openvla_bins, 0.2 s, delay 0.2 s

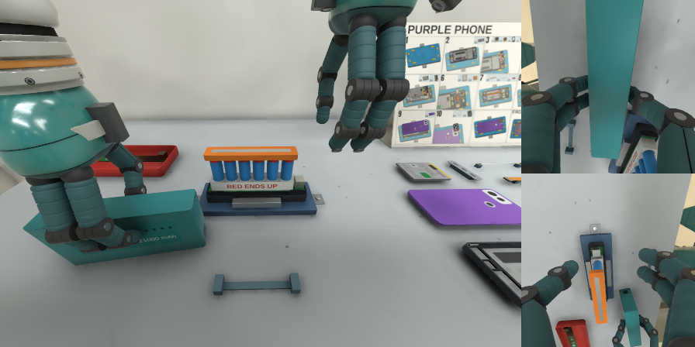R 90 -61 211, -1 83 56, 2 57 -82, 68, tips 0 -43 145, 12 42 146, -12 42 146. L -163 54 215, 1 81 59, -15 -58 80, 33, tips 0 26 146, 12 -24 147, -12 -24 147. Base. Head 0 38. Camera 236, 0 -79 -62

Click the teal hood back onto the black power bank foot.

162 128 121 128 128 128 142 128 128 128 128 128 128 128 128 128 128 128 128 128 128 128 30 128 120 123 128 135 124 128 135 125 128 128 128 128 128
